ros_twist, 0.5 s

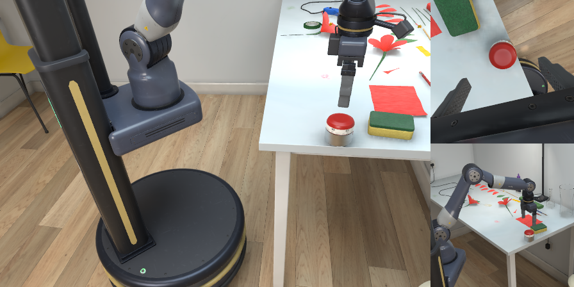R 316 -472 880, 0 1 -100, -80 -60 0, 110. Camera -247 -873 1236, 39 70 -60, 83 -55 -9

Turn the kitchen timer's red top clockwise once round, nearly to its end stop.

finished: true
